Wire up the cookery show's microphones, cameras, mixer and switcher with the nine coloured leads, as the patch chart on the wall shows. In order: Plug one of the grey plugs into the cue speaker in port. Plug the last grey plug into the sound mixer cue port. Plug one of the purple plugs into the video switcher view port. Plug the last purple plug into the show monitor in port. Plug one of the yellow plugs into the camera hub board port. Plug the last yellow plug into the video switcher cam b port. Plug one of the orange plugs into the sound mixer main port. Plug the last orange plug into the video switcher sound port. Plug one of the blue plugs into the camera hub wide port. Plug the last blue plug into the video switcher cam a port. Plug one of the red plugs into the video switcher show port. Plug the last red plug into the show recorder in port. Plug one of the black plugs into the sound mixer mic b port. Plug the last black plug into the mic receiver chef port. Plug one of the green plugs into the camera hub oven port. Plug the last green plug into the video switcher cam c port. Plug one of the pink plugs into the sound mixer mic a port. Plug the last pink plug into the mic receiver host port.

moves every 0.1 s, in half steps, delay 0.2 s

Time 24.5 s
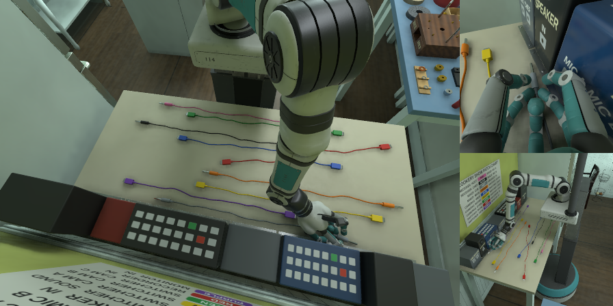C566 R571680256569557456430567475024t500472646i528491647m506508646r512483593l490496646e522545302

R497476506m503498500l501497500
R497474504m505492498l505492498
R497478504l507493498
R499488503m500497499l502499499
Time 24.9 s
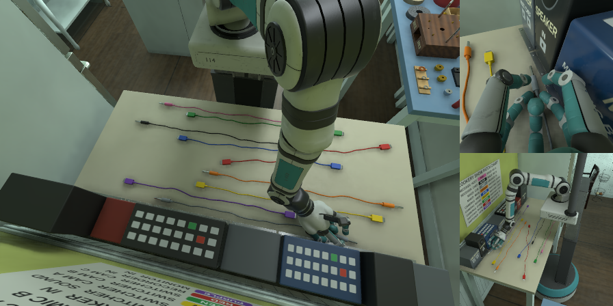C566 R571677256569557456429566476027t500472646i528491647m506514648r512483593l485499648e521540303

Rm498501500l500502500
hold
hold
R497496504500504500500
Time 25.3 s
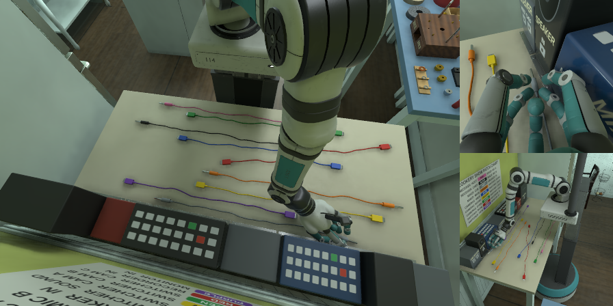C566 R571675256569557456429566476025t500472646i528491647m508509646r512483593l489495646e521539303

R496498505500508500500
R497504504500510500500
R500510500500512500500
R502516499499510498500
